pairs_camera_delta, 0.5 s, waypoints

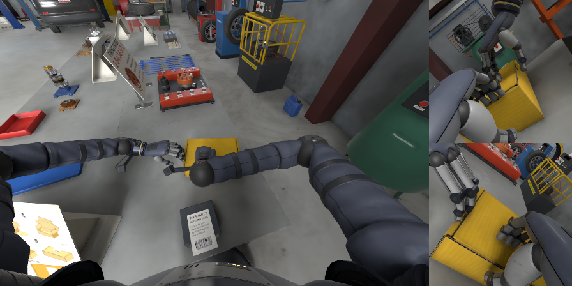R -52 86 610, -1 49 87, -2 -87 49, 52, tips 15 13 124, 21 80 125, 3 80 125, -12 82 122, -28 84 109. L -168 80 638, 59 51 63, -81 40 43, 54, tips 15 -12 125, 21 -81 125, 4 -81 125, -13 -82 122, -27 -84 109. Base. Head 0 49. Camera 1410, 0 -66 -75

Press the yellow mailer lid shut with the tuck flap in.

R: position x=+1 y=+3 z=+4 rotation rx=-0.9 ry=+0.0 rz=+0.0 grip=+1 thumb thumb_x=+0 thumb_y=+0 thumb_z=+0 index index_x=+0 index_y=+1 index_z=+0 middle middle_x=+0 middle_y=-2 middle_z=+0 ring ring_x=+0 ring_y=+0 ring_z=+0 little little_x=+0 little_y=+0 little_z=+0 | L: position x=+1 y=+4 z=+4 rotation rx=-0.4 ry=-0.7 rz=+0.7 grip=-1 thumb thumb_x=+0 thumb_y=+0 thumb_z=+0 index index_x=+0 index_y=+0 index_z=+0 middle middle_x=+0 middle_y=+4 middle_z=+0 ring ring_x=+0 ring_y=+0 ring_z=+0 little little_x=+0 little_y=+0 little_z=+0 | base forward=+0 left=+0 turn_left=+0.0 | head pan=+0.1 tilt=+0.0
